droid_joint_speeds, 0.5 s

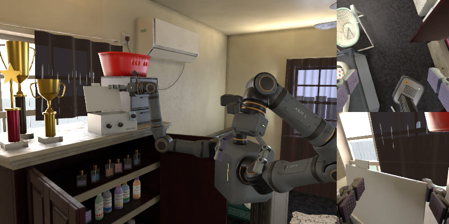R joints 85 28 87 8 -84 10, 620 -454 739, 94 -34 -2, -33 -93 -15, 90. L joints 48 121 107 115 -108 -142, 304 462 554, 39 20 -90, 48 -88 2, 106. Torso joints 940. Camera 604 1057 762, -20 -97 -11, -98 20 1

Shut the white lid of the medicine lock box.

[0.09, 0.05, 0.19, 0.45, -0.35, 0.02, 0.15, 0.00, -0.01, 0.00, -0.01, 0.00, 0.00, 0.00, 0.000]
